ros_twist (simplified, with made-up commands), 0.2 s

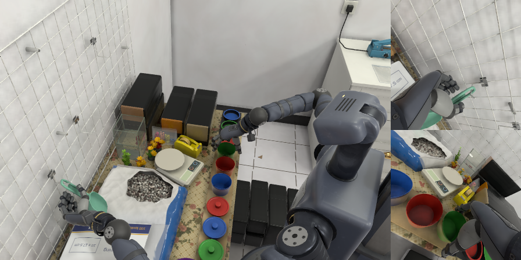R 467 -224 59, 0 0 -100, 94 34 0, 96, tips 15 -9 124, 24 102 125, 6 103 125, -10 40 66, -21 39 60. L 739 352 225, 79 -61 9, -58 -69 44, 32, tips 15 -24 124, 21 -70 125, 4 -71 125, -12 -71 122, -27 -73 109. Base. Camera 125 691 1044, 36 -65 -67, -86 -50 3

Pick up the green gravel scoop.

right_twist: {linear: {x: 0.004, y: -0.002, z: -0.047}, angular: {x: 0.00, y: 0.00, z: 0.00}}
right_gripper: {position: 0.096}
right_thumb: {thumb_x: 0.000, thumb_y: 0.000, thumb_z: 0.000}
right_index: {index_x: 0.000, index_y: 0.000, index_z: 0.000}
right_middle: {middle_x: 0.000, middle_y: 0.000, middle_z: 0.000}
right_ring: {ring_x: 0.000, ring_y: 0.000, ring_z: 0.000}
right_little: {little_x: 0.000, little_y: 0.000, little_z: 0.000}
left_twist: {linear: {x: 0.024, y: -0.014, z: 0.002}, angular: {x: -0.03, y: 0.02, z: -0.01}}
left_gripper: {position: 0.032}
left_thumb: {thumb_x: 0.000, thumb_y: 0.000, thumb_z: 0.000}
left_index: {index_x: 0.000, index_y: 0.000, index_z: 0.000}
left_middle: {middle_x: 0.000, middle_y: 0.000, middle_z: 0.000}
left_ring: {ring_x: 0.000, ring_y: 0.000, ring_z: 0.000}
left_little: {little_x: 0.000, little_y: 0.000, little_z: 0.000}
cmd_vel: {linear: {x: 0.000, y: 0.000}, angular: {z: 0.00}}
